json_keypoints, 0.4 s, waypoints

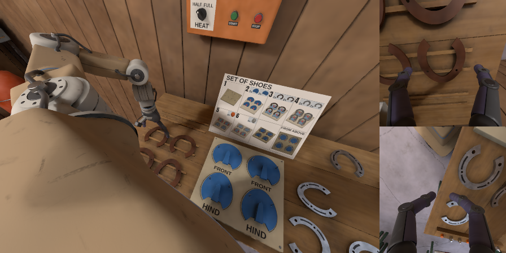R 309 -312 98, 0 0 -100, 73 68 0, 27, tips 0 -22 146, 0 21 146. L 208 490 55, 0 0 -100, -38 92 0, 126, tips 0 74 146, 0 -73 147. Base. Head 49 51. Camera 67 59 600, 41 48 -78, 76 -65 0
{"right": {"points": [309.1, -312.0, 217.5, 292.4, -327.8, 97.5, 326.5, -295.9, 97.6], "thumb": [0.0, -22.1, 146.5], "index": [0.0, 21.2, 146.4]}, "left": {"points": [208.5, 489.7, 174.6, 180.0, 557.4, 54.8, 235.8, 422.3, 54.4], "thumb": [0.0, 73.6, 145.8], "index": [0.0, -72.5, 146.7]}, "base": [0.0, 0.0, 0.000], "head": [0.863, 0.887]}

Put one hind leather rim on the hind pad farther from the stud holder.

{"right": {"points": [309.2, -312.2, 217.6, 292.5, -327.8, 97.5, 326.6, -295.9, 97.6], "thumb": [0.0, -22.0, 146.3], "index": [0.0, 20.6, 146.3]}, "left": {"points": [205.9, 486.6, 135.4, 178.2, 553.6, 15.0, 233.8, 418.5, 15.7], "thumb": [0.0, 73.8, 146.0], "index": [0.0, -72.3, 146.5]}, "base": [0.0, 0.1, -0.001]}
